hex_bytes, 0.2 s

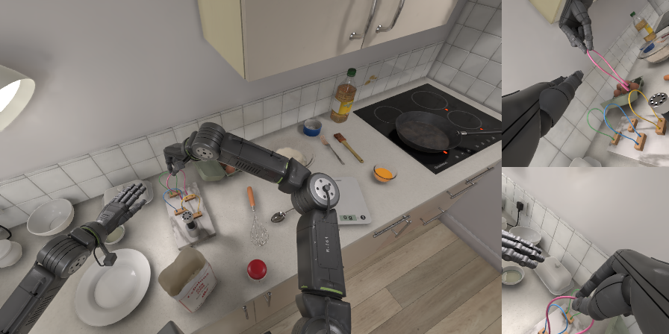R -249 534 460, -33 94 -11, -74 -18 65, 0, tips 13 32 105, 14 44 106, 5 37 60, -8 34 53, -18 33 49. L -355 612 358, 14 88 45, -26 47 -84, 25, tips 46 -87 62, 23 -121 81, 3 -129 86, -15 -122 82, -33 -101 74. Base. Camera 836, -3 75 66, 100 4 0

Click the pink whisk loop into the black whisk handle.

89373284888E84F634FF0800800800800800800800800800800800800800800800800800800800800800B07800800800800800800800800800800800800800800800800800800
